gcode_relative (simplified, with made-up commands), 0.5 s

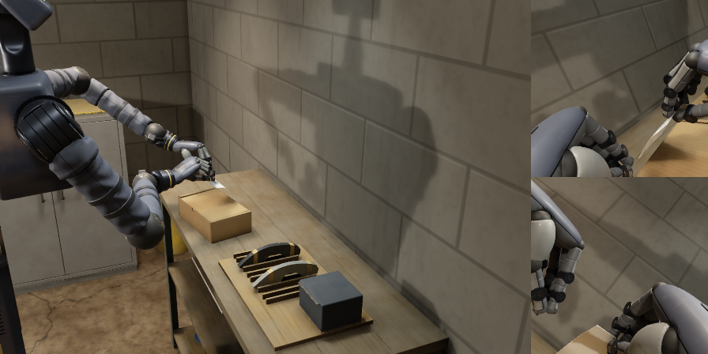R 561 105 171, 82 3 -57, 57 8 82, 0, tips 15 43 124, 22 54 125, 3 53 125, -12 47 121, -28 50 109. L 587 199 155, 22 -51 -83, -74 46 -48, 0, tips 15 -41 124, 21 -51 126, 4 -49 125, -12 -51 122, -27 -53 109. Base. Camera -76 -1377 809, 46 81 -37, 87 -50 0

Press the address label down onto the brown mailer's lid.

T1 G91 G1 X-22.6 Y-1.3 Z-44.8 A-2.6 B0.0 C0.3 S0.0
T1 M100 (middle) 0.1 -0.4 -1.1
T2 G91 G1 X6.3 Y-72.2 Z-32.3 A-0.1 B0.0 C-6.4 S0.0
